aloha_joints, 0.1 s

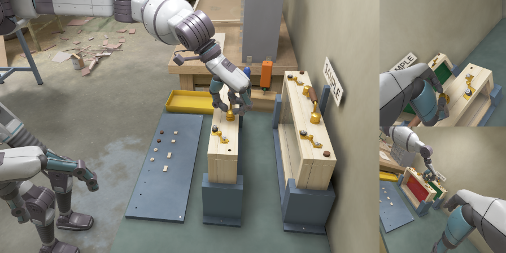R joints 74 99 -54 111 118 -34 -29, 618 -516 347, 25 15 -96, 84 46 30, 119, tips 21 -14 152, 30 130 154, 6 130 155. L joints 107 12 -81 65 58 -64 37, 932 -111 270, 0 2 -100, -94 33 0, 4, tips 24 -40 133, 27 -75 135, 9 -54 92. Torso joints 473. Base. Camera 952 -829 783, -16 77 -62, 99 15 -6
[1.862, 0.201, -1.414, 1.135, 1.020, -1.118, 0.654, 0.03, 0.024, -0.040, 0.133, 0.027, -0.075, 0.135, 0.009, -0.054, 0.092, 1.284, 1.725, -0.945, 1.931, 2.057, -0.585, -0.509, 1.00, 0.021, -0.014, 0.152, 0.030, 0.130, 0.154, 0.006, 0.130, 0.155, 0.473, 0.000, 0.000, 0.000]

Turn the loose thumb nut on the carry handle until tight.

[1.836, 0.208, -1.360, 1.064, 1.230, -1.026, 0.199, 0.02, 0.024, -0.042, 0.133, 0.027, -0.075, 0.136, 0.009, -0.054, 0.092, 1.284, 1.721, -0.943, 1.927, 2.055, -0.589, -0.508, 1.00, 0.021, -0.014, 0.152, 0.030, 0.130, 0.154, 0.006, 0.130, 0.155, 0.473, 0.000, 0.000, 0.000]
